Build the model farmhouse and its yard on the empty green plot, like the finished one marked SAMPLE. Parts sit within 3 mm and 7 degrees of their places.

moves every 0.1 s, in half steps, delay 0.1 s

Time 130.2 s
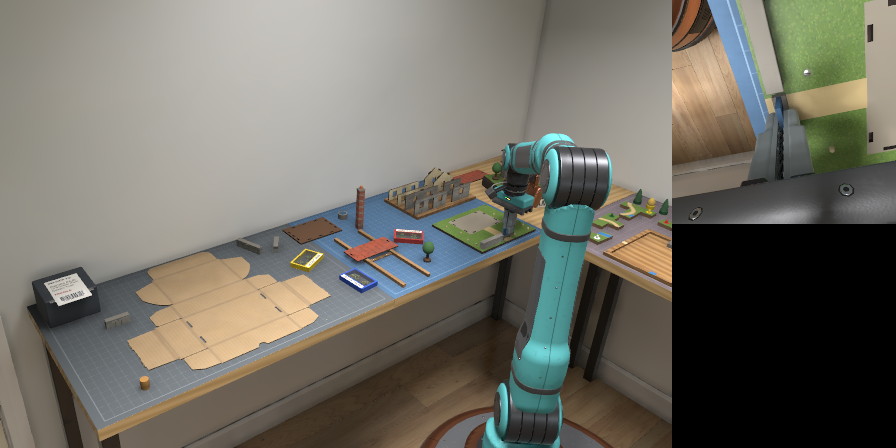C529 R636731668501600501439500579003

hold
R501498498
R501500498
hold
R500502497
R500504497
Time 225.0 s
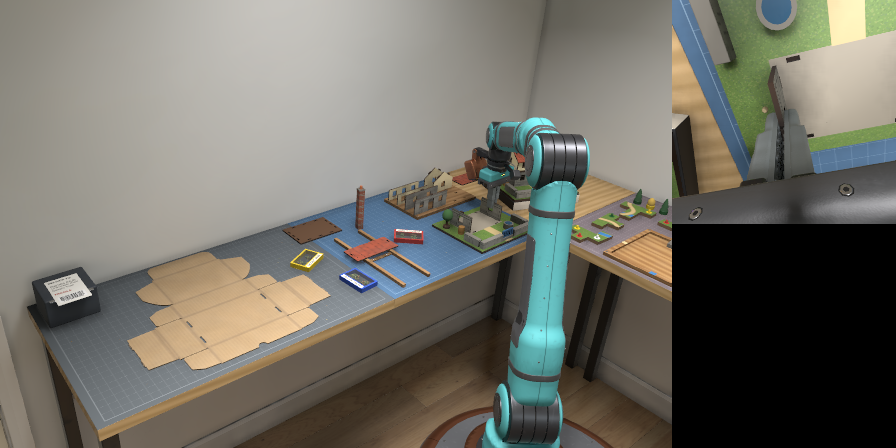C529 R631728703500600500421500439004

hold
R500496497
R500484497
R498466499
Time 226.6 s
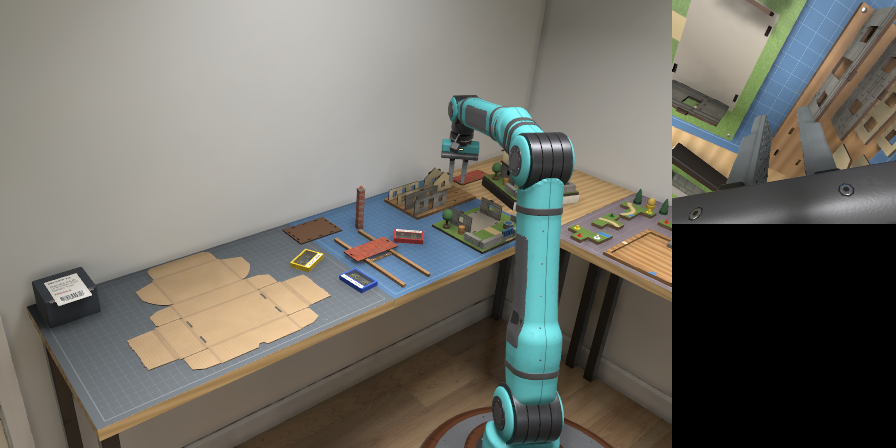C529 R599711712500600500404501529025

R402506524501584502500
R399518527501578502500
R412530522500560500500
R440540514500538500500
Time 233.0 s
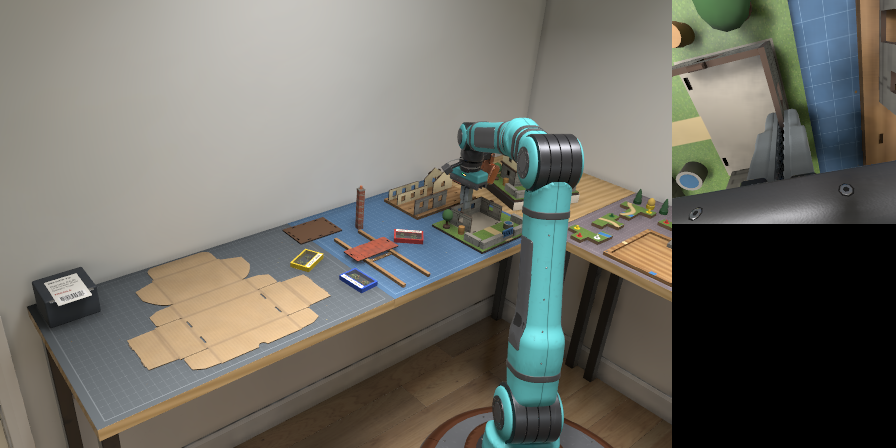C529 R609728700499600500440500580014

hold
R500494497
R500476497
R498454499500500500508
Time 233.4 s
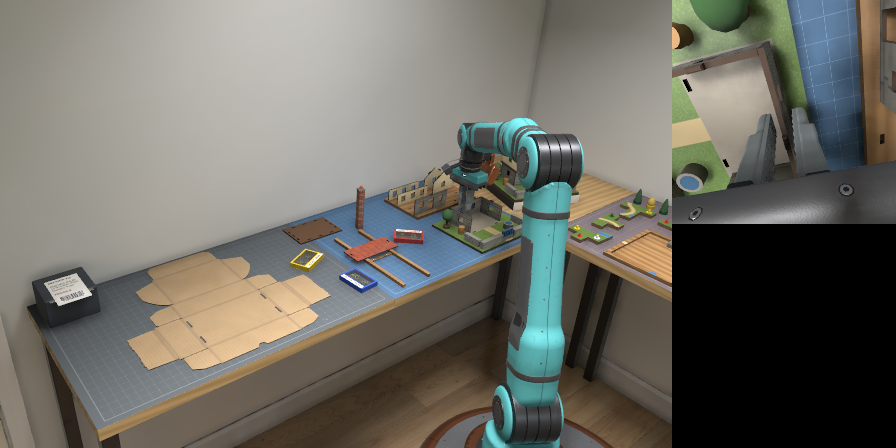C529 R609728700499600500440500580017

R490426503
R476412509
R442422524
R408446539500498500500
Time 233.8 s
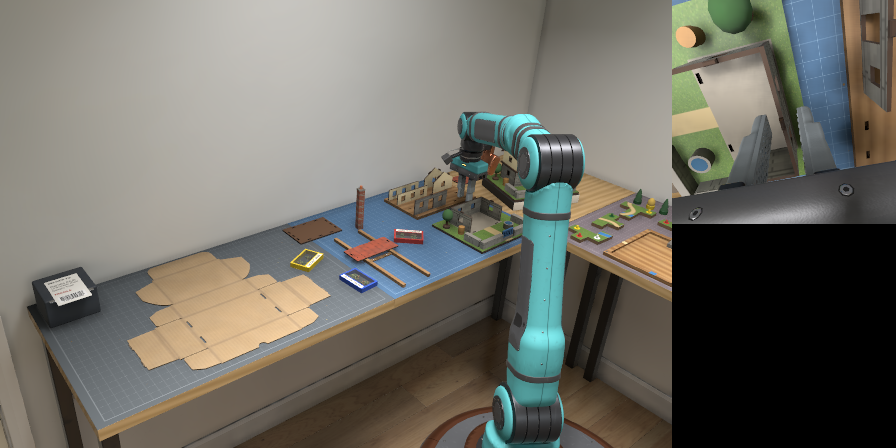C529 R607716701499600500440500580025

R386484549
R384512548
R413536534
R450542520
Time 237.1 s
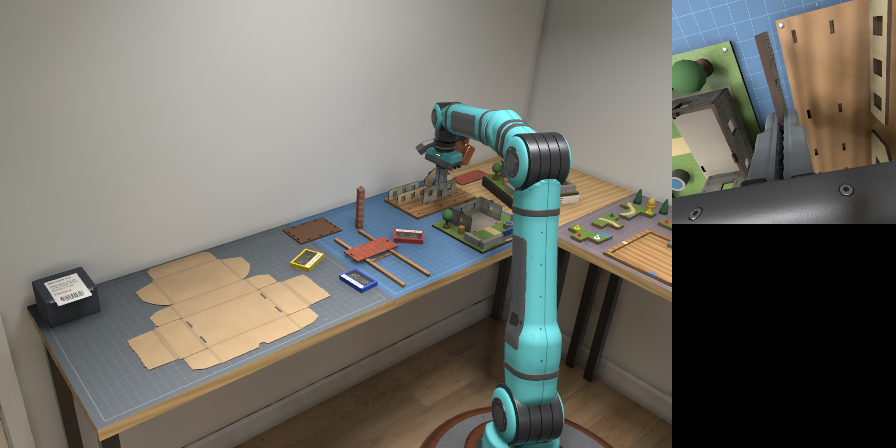C529 R594712704499600501439499579003

R620450408
R620466408
R615484412
R595514429
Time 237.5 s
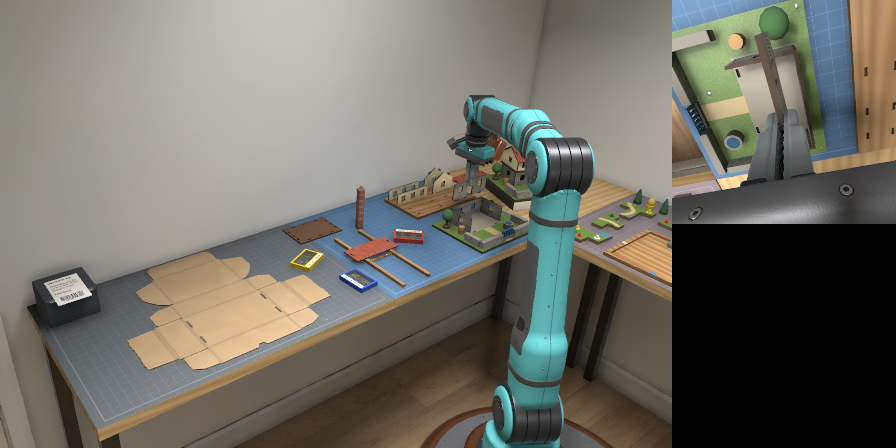C529 R615704688499600501439499579003

R569544452
R535580481
R508602503
R491598511
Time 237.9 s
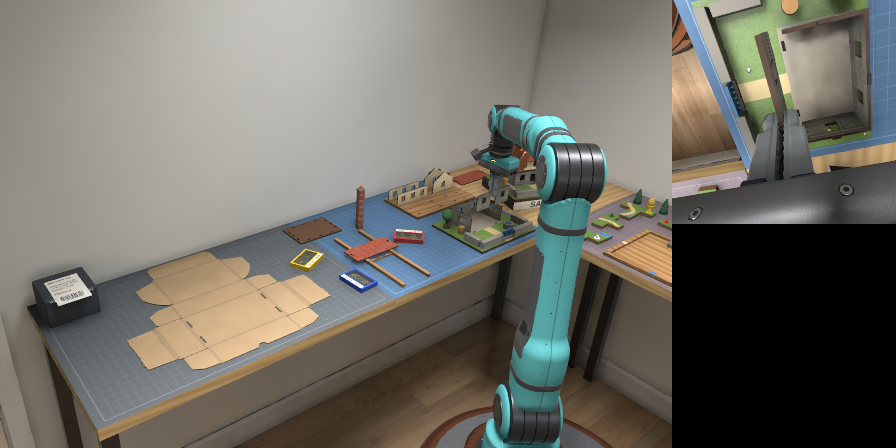C529 R626713681499600500439499579003

R490576510
R494542505
hold
hold
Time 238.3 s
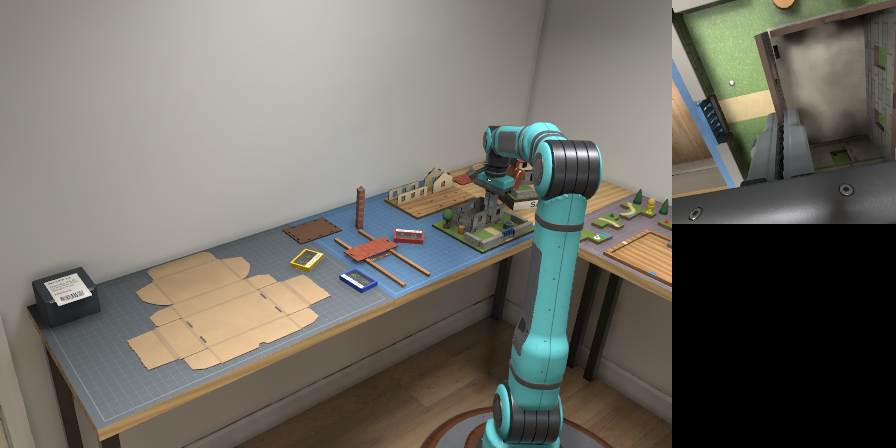C529 R624726683500600500439500579003

hold
R497498500
R496498502498500499500
R496500502
R498500499
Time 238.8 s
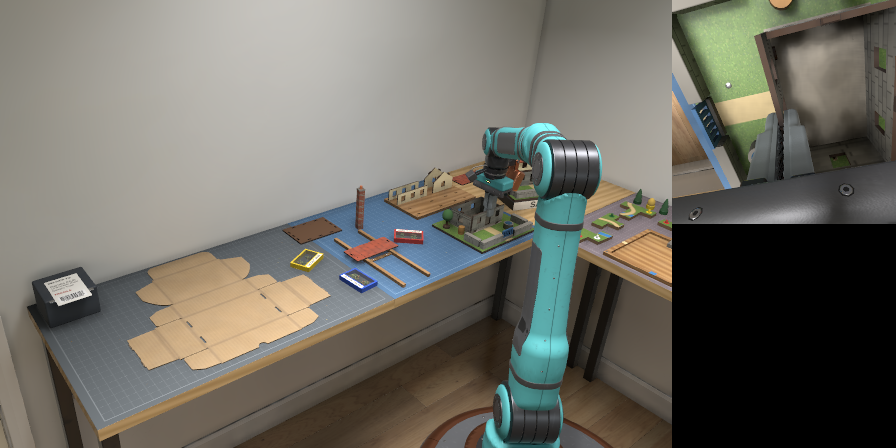C529 R624726684500600500439500579003

R500502497
hold
R500504497
R500504497
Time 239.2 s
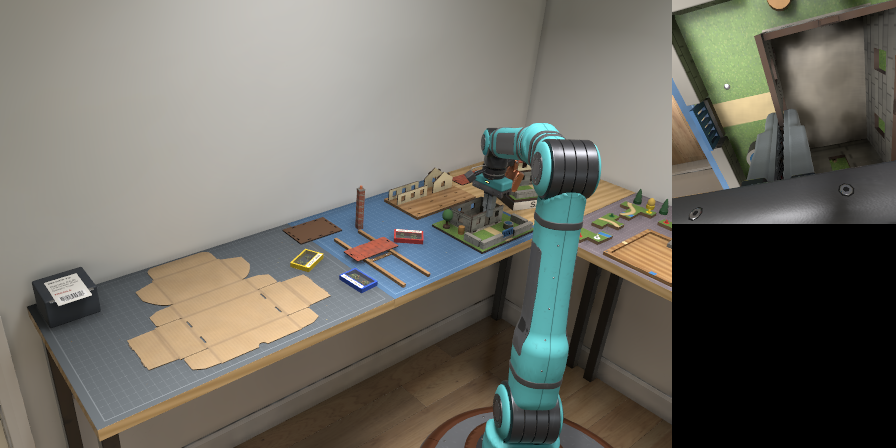C529 R624726684500600500439501579003

R500508497
R500508497
hold
hold
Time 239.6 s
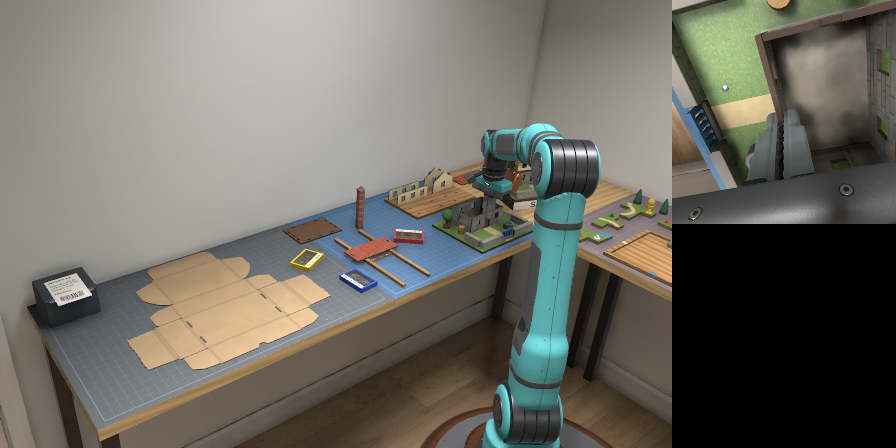C529 R624728684500600500439500579004

R500500497500500500513
hold
hold
hold
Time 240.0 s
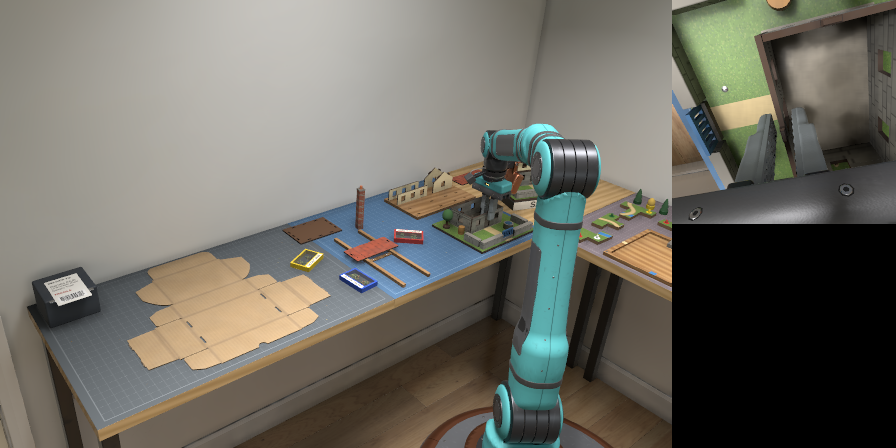C529 R624728684500600500439500579017

R501494498
R501478498
R498458499500500500540
R486434499500500500540
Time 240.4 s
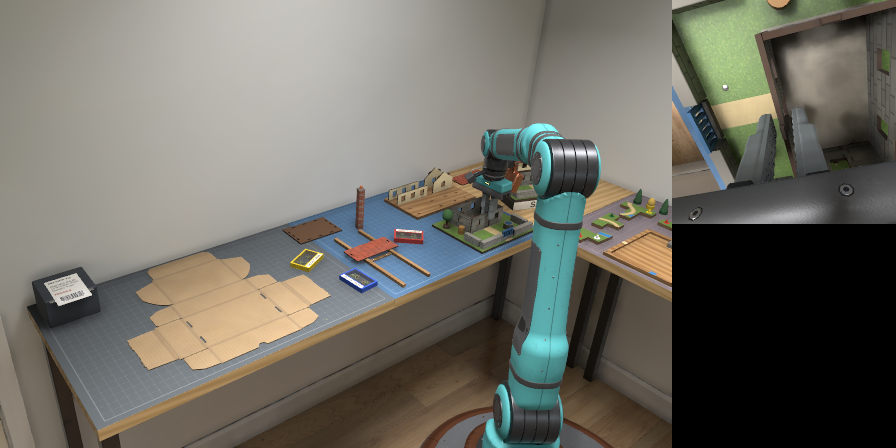C529 R624726684500600500439501579031

R469422501500500500540
R431424505500500500540
R393436511500500500539
R363454514
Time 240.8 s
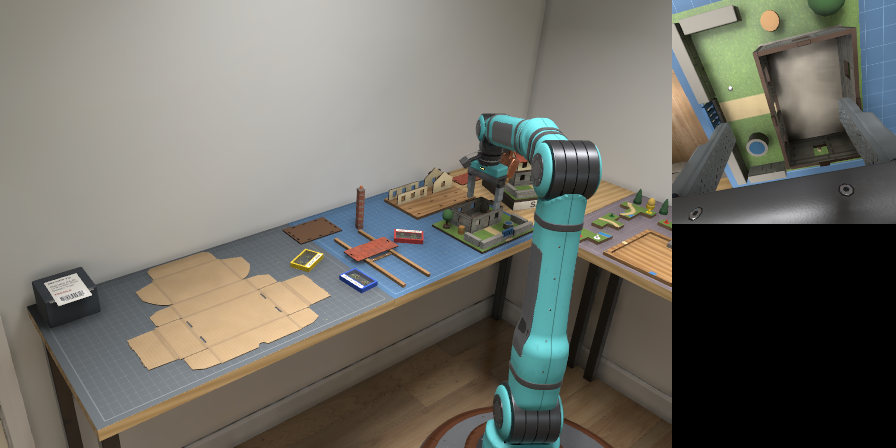C529 R614713685500600500439501580110

R349470516
R347480516
R343488514
R342492510
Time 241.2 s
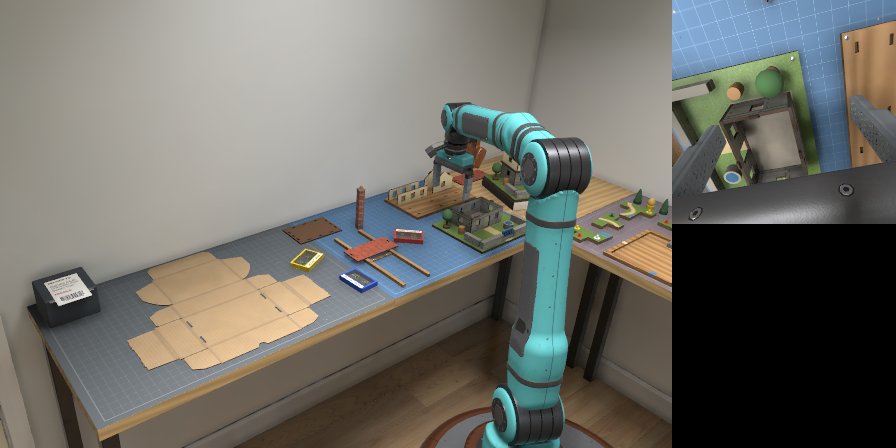C529 R588709688501600499439501579110

R341494507500502503500
R342494500
R342494493
R340492487502500501500
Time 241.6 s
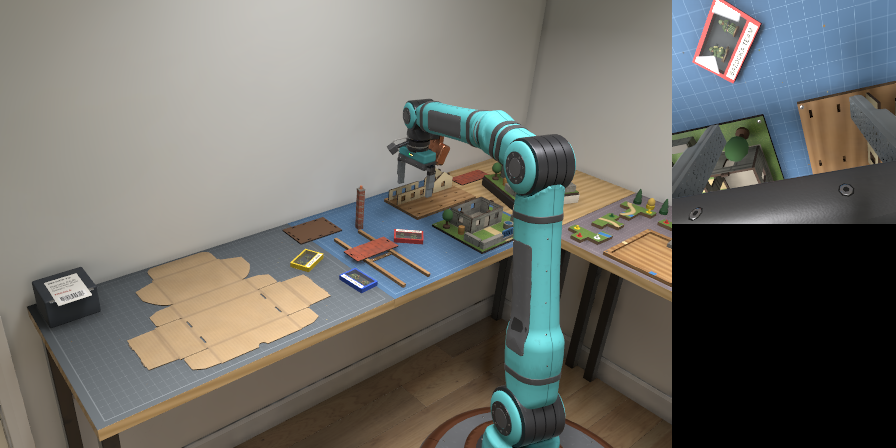C529 R560708689500600499440501580110

R342492481
R342494477
R344494471
R345496466
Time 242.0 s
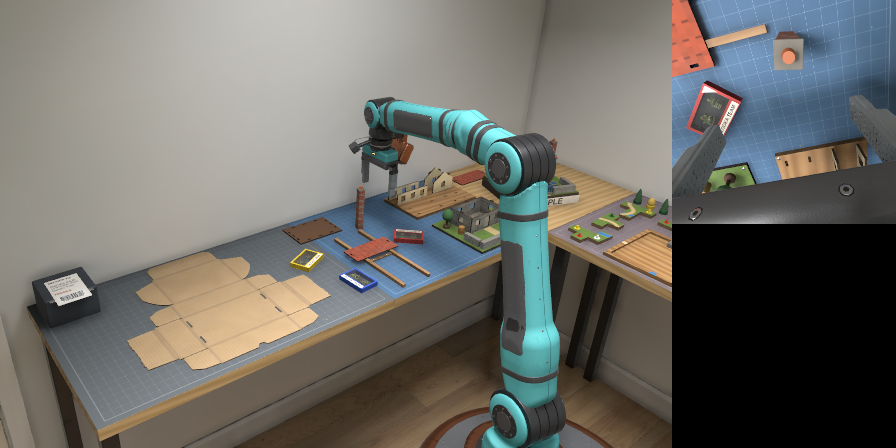C529 R533708686501600500440501580110

R346498462
R347508460
R353520459
R369540464499502502500
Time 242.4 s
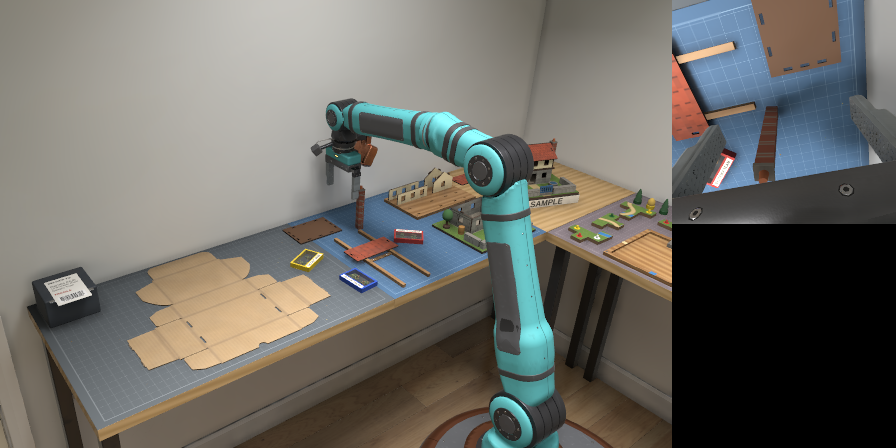C529 R506709679501600500440500580110

R392562471
R430588480
R464604488
R489596494
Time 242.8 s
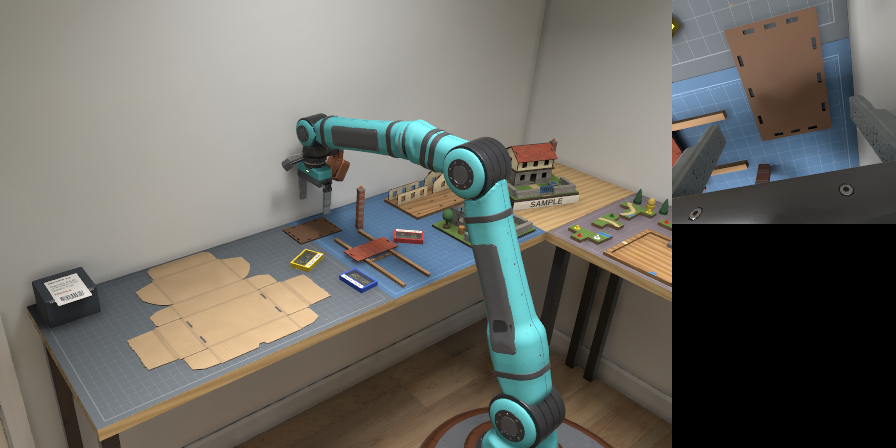C529 R491722675501600500441501580110

R500574497
R503544500
hold
hold
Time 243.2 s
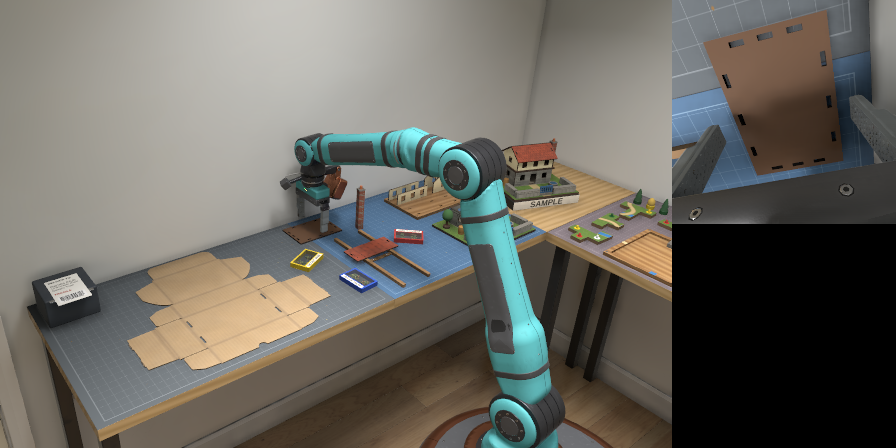C529 R491733675500600500441500580110

R501498498
hold
hold
hold
R503498500
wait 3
R501504498
R501512498
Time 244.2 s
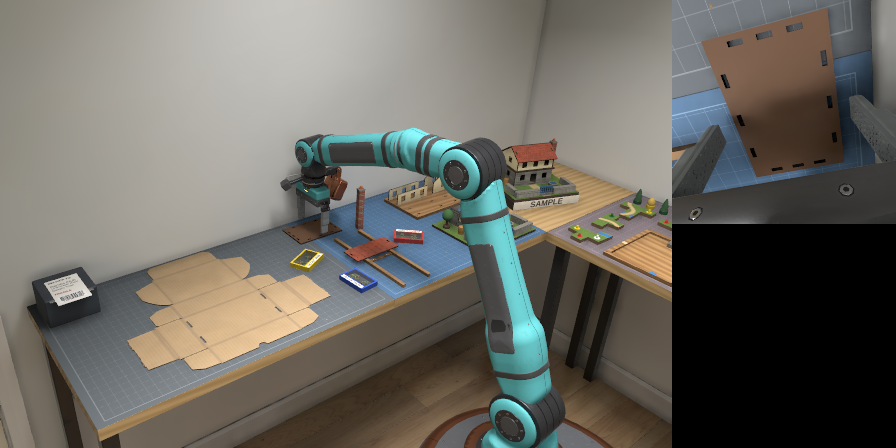C529 R491733675500600500441500580110

R501520498
R501524498
R501520498
R500514500
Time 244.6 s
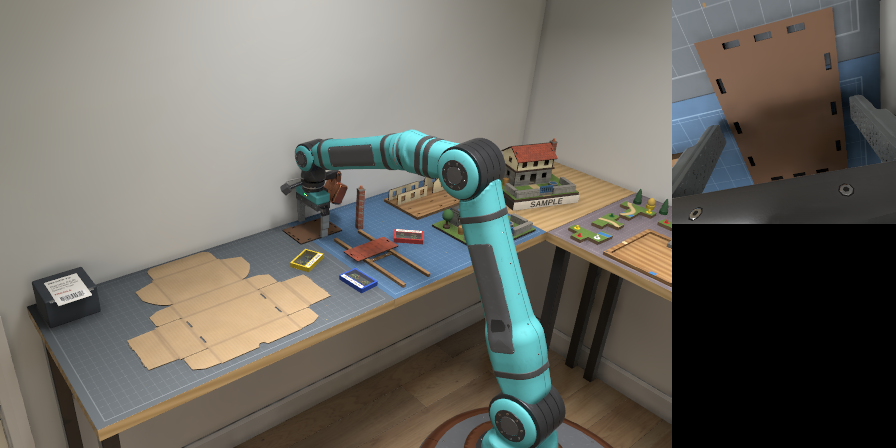C529 R491737675500600500441500580110

hold
hold
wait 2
R503498500502500501481
hold
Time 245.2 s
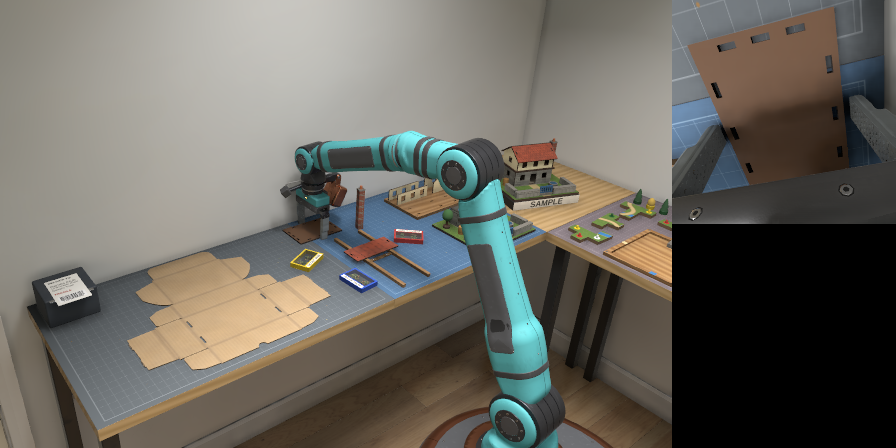C529 R491738675500600500441500580110

hold
hold
R501486498
R501468498
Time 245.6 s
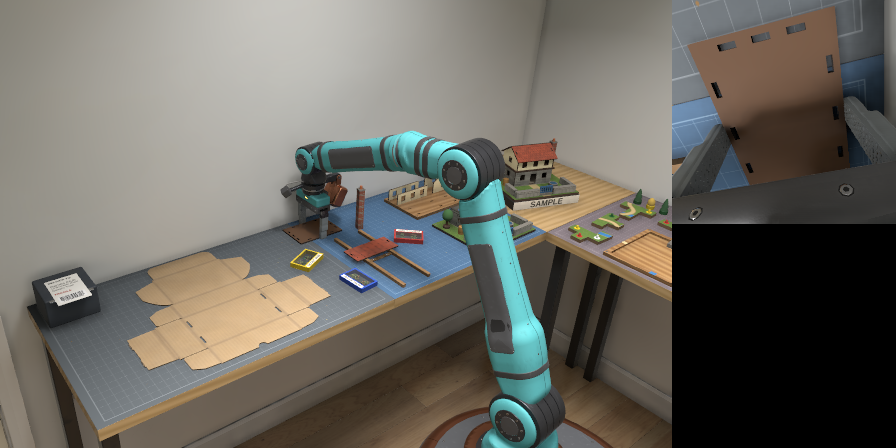C529 R491738675500600500441500580099

R501434498
R501398498
R501368498
R501352498
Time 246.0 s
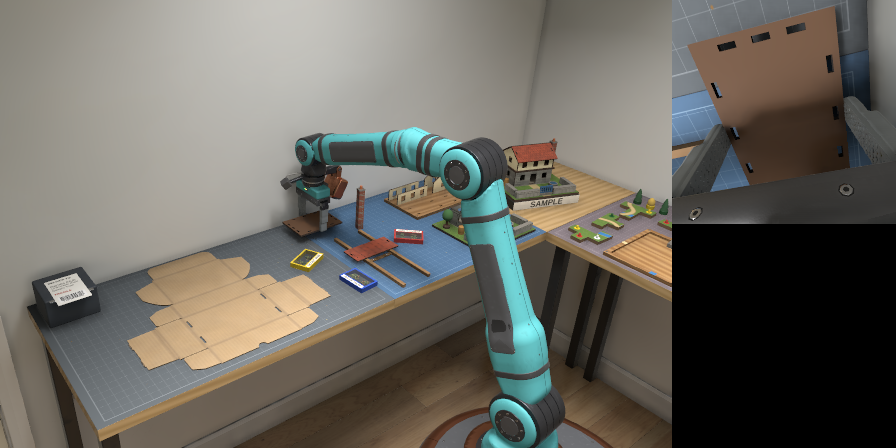C529 R491726675500600500441499580099

R504354498
R510364500
R532386504
R566412509
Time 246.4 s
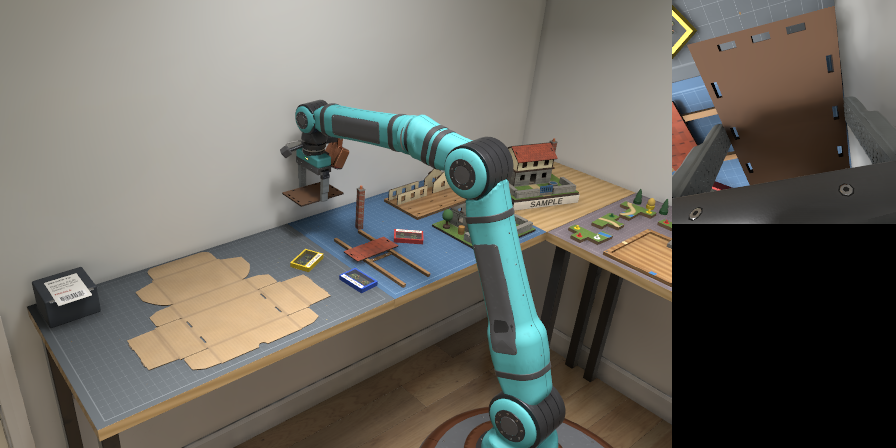C529 R492702675500600500441499580099

R603440512
R632466516
R649486518
R655502520
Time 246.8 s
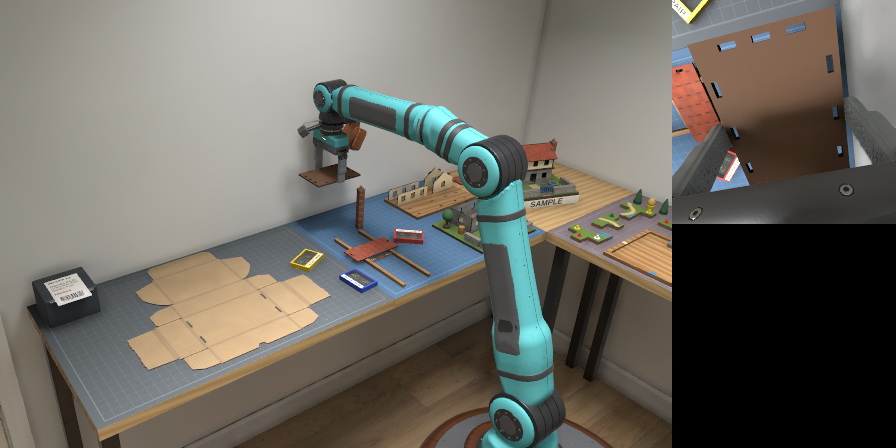C529 R510692678499600500441499580099

R655512520
R655518520500498497500
R655520520
R653522519
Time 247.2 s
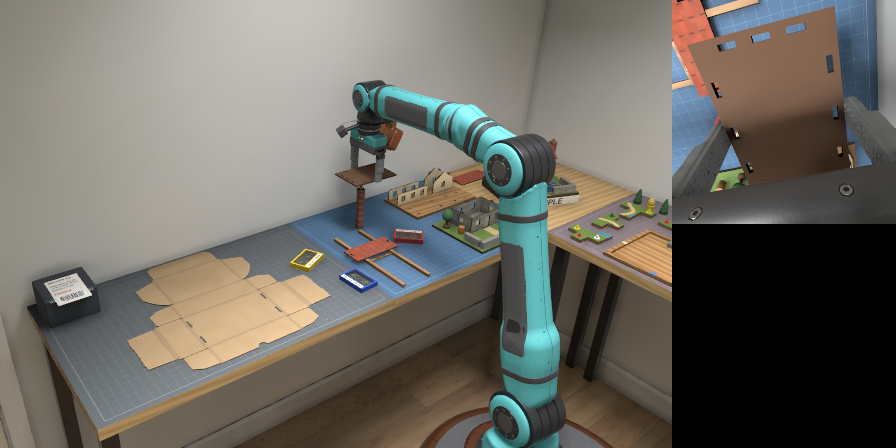C529 R536695681499600500440500580099

R654520518
R654522518
R654520518
R653522520
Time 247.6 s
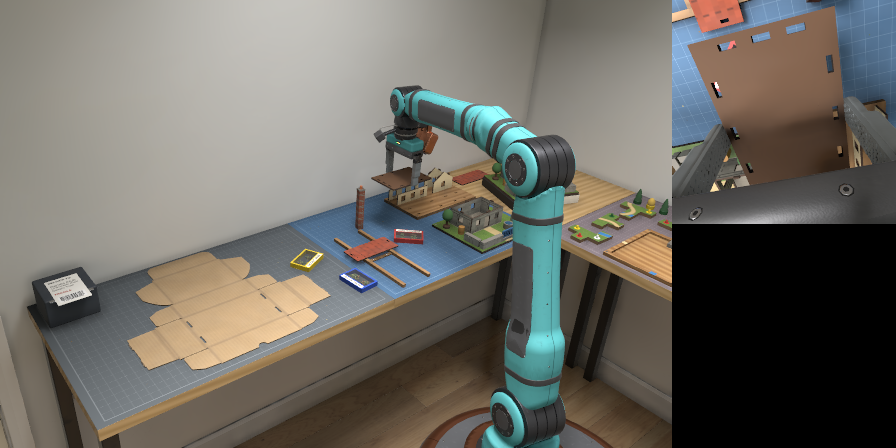C529 R563699685499600500440500580099

R653522520
R653524520
R651530519
R650536517501498498500
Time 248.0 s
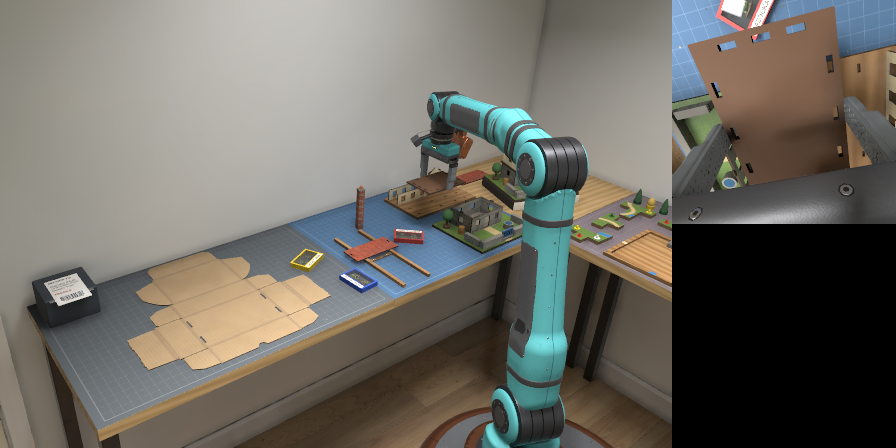C529 R590703689499600500440500580099

R638548516
R622562515
R590572511
R554570506
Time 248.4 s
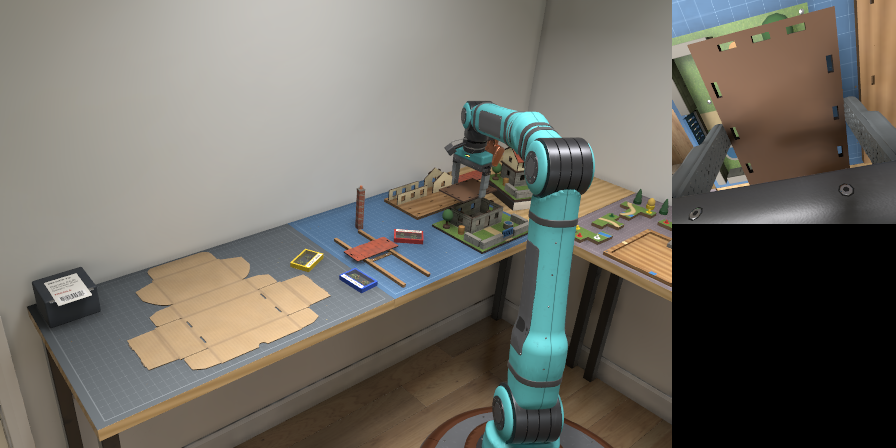C529 R613712691499600500439500579099

R522552501
R506526499
R501508498
hold
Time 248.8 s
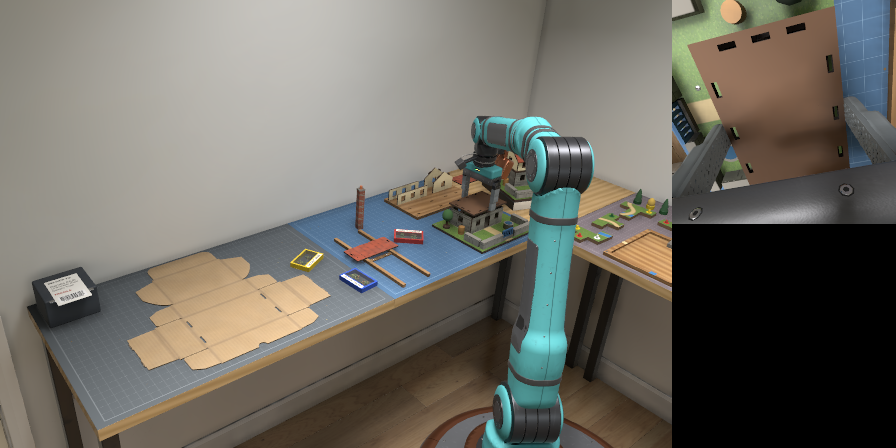C529 R617721692500600500439500579099

hold
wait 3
R498496496
hold
hold
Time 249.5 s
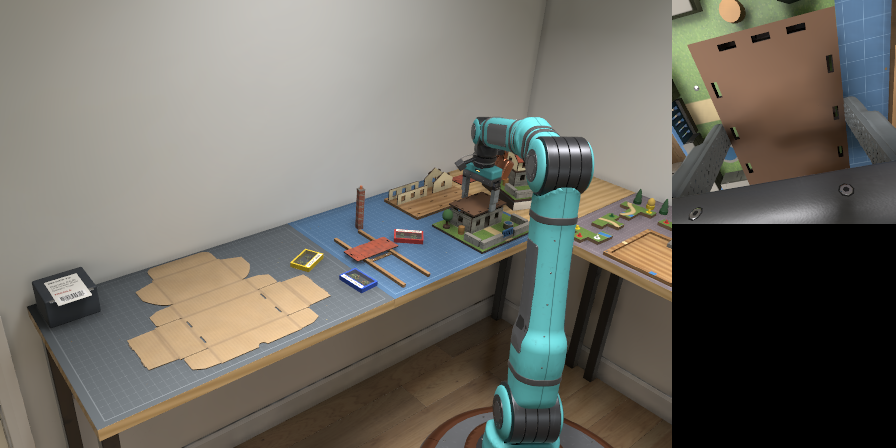C529 R617721692500600500439500579099

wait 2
R498498499
R498500499
R498502499
R500504497
R500504497
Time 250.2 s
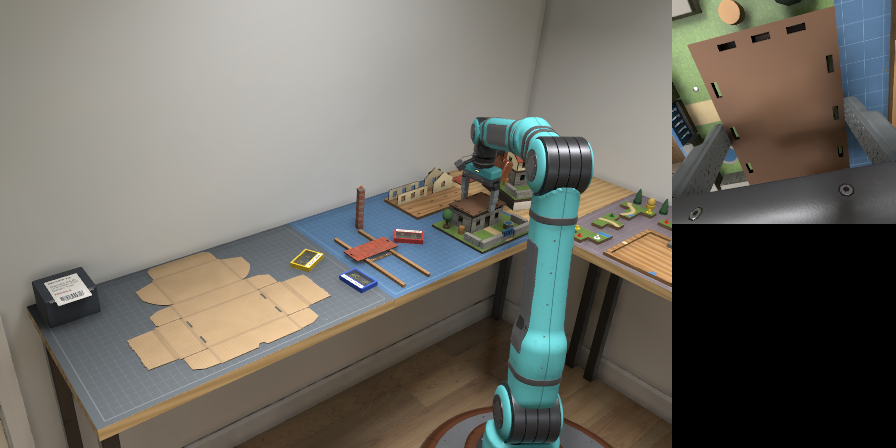C529 R617722692500600500439500579099

R500504497
R500506497
R500506497
R500504497
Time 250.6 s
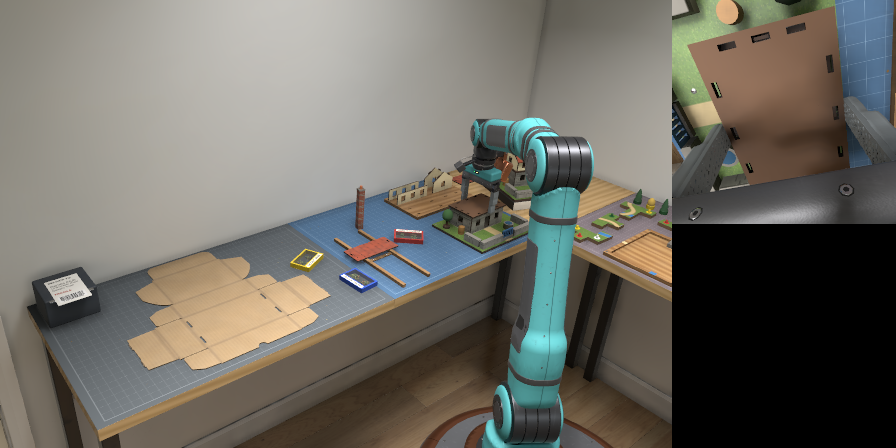C529 R617723692500600500439500579099

hold
hold
R500500497500502500511
hold
hold
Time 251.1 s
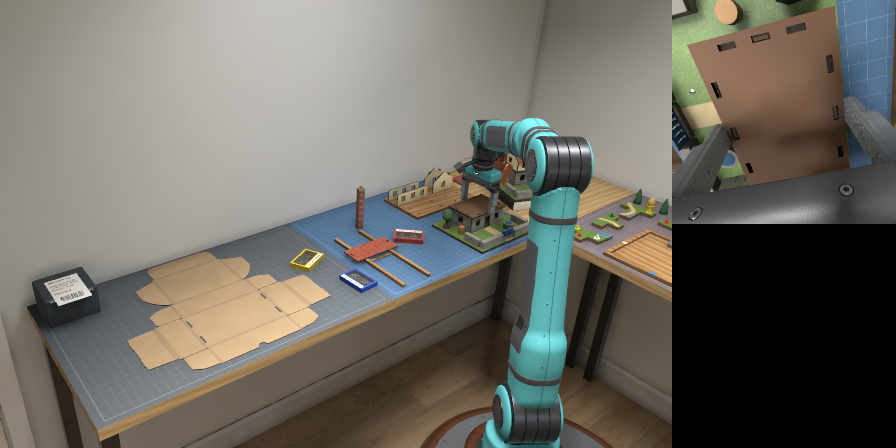C529 R617724692500600500440500580110

hold
R501488498
R501470498
R488454506502500501460
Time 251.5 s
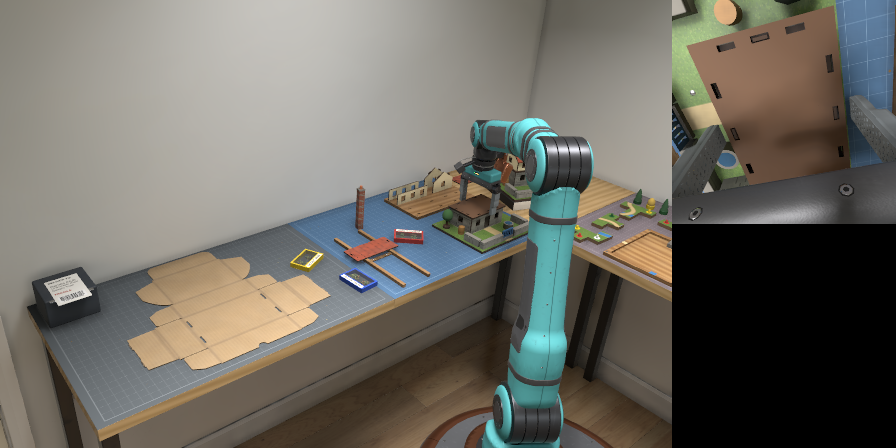C529 R617722692500600500440500580110

R468448519502500501460
R439456541500500500460
R410472563500498500460
R388488579500498500460
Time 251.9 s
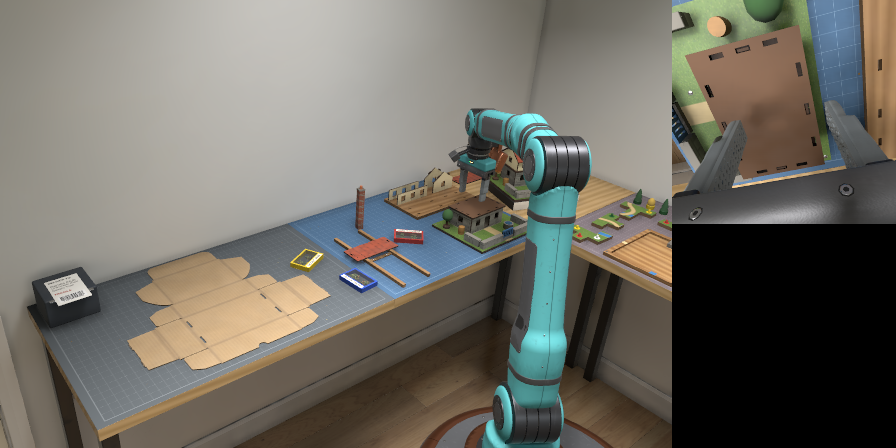C529 R609715699500600500440500580058

R378498586500498500466
R373504587
R375506588
R381514583
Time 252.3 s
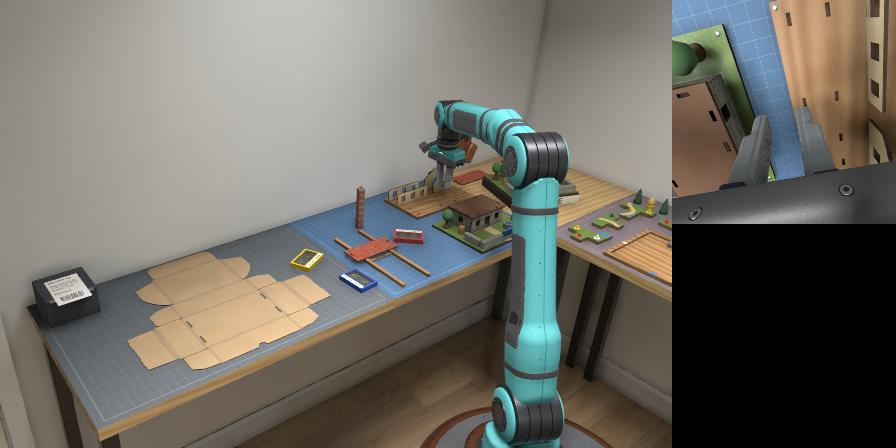C529 R587715714500600500439500579024

R390524574
R412536559
R445542536
R475536516
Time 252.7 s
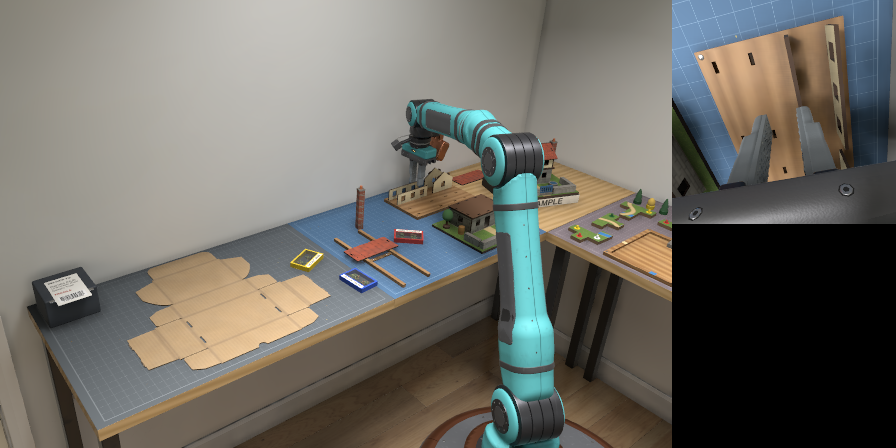C529 R571721726500600500439501579024

R492520504
hold
hold
hold
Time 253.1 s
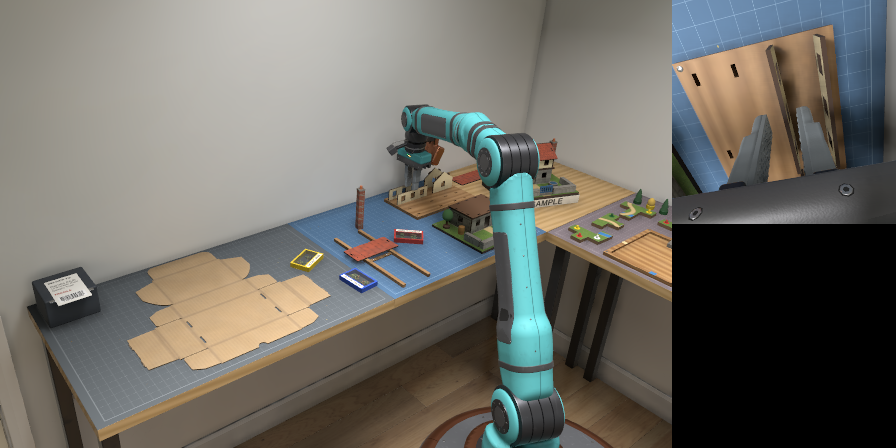C529 R570724726500600500439500579024

R501506498
R501516498
R500526500
R500528500
R500524497
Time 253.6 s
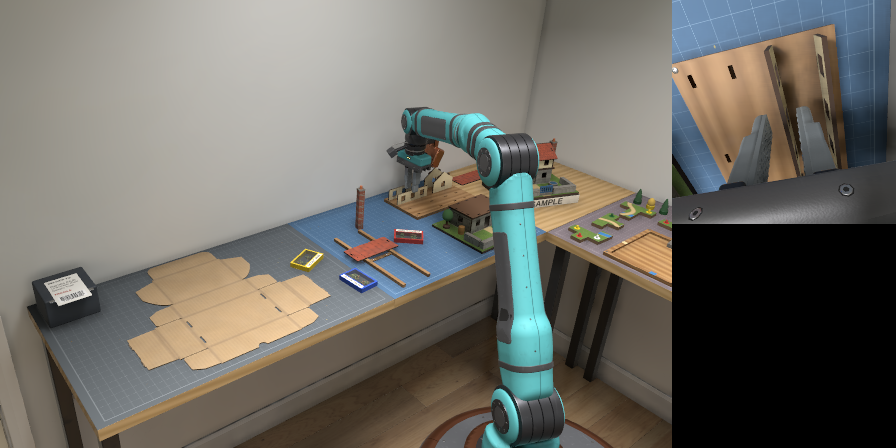C529 R570728727500600500439500579024

R500518497
R500508497
hold
hold
